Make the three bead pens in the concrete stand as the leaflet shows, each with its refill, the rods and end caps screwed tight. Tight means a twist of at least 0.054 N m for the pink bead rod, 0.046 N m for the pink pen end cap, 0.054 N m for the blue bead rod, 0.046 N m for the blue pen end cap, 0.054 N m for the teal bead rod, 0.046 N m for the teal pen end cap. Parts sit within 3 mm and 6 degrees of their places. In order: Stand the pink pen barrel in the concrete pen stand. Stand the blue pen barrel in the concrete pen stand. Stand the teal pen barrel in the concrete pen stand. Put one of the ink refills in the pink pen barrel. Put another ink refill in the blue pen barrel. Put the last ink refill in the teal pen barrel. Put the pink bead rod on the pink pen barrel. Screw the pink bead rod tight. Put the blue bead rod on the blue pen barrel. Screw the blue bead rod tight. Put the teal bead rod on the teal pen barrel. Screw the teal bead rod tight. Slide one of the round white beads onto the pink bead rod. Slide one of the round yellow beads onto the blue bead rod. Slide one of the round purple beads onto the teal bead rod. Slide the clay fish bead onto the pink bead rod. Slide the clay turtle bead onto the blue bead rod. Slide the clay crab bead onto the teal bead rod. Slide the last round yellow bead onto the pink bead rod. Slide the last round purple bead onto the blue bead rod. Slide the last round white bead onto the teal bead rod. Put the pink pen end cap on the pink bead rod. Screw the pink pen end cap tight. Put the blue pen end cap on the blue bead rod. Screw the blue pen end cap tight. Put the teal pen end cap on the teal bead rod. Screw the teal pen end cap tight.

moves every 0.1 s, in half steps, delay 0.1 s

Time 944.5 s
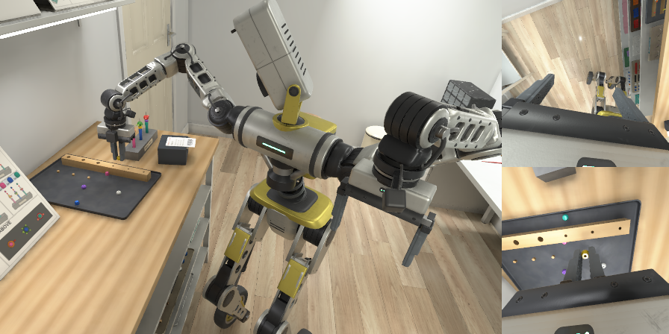C531 R398663521499600499599501490014e453580563 L557596355500600500419500558110e612561396

R499452603
R499452603
R499452603500498498500
R500454597
R500460588502498500500
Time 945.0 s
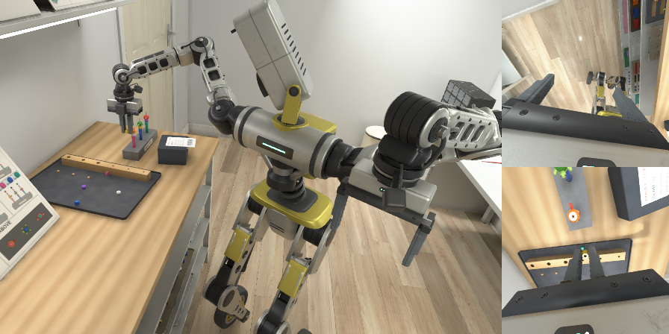C531 R398650549500600499600500491014e466577567 L557596355500600500419500558110e612561396

R499482560
R500506529
R500512508
R498506502
hold
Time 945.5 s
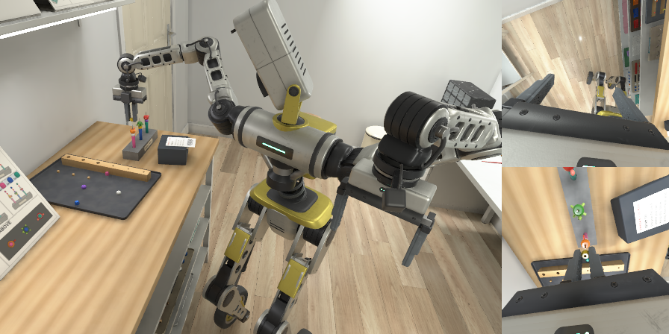C531 R398648560500600500600500492014e468577568 L557596355500600500419500558110e612561396

R500500500
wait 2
R500508498
R500518498
R500520498
R500514498
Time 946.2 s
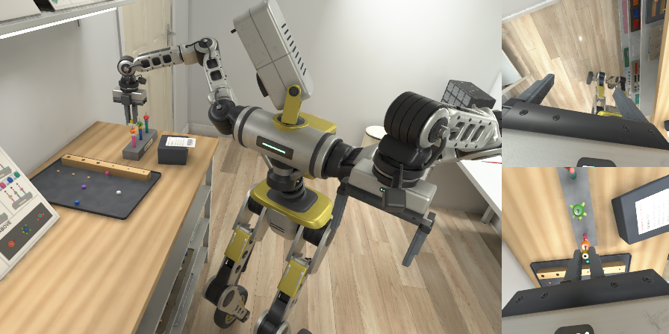C531 R398651559500600500600500492014e467578568 L557596355500600500419500558110e612561396

R500512500
R500510500
R500506500
hold
hold
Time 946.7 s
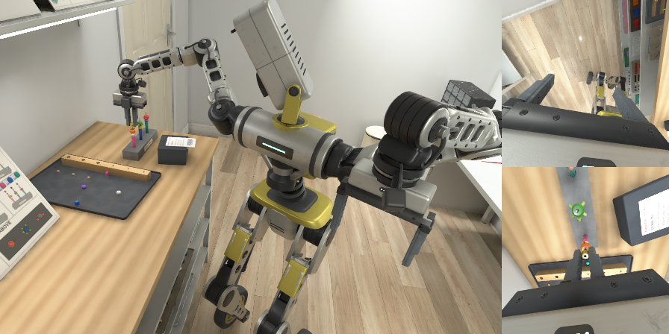C531 R398653559500600500600500492014e467579568 L557596355500600500419500558110e612561396

R500508500
R500516500
R500518500
R500514500
hold
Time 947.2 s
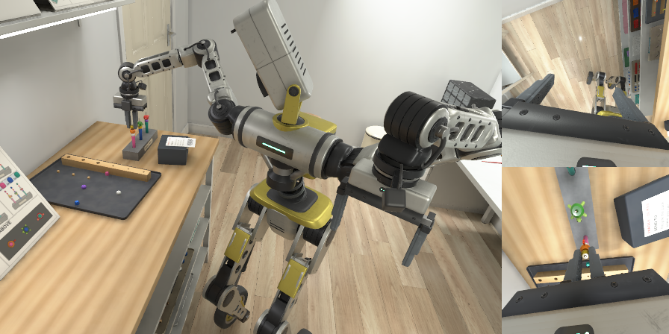C531 R398656559500600500600500492014e466580569 L557596355500600500419500558110e612561396

hold
hold
R500500500500500500514
hold
hold
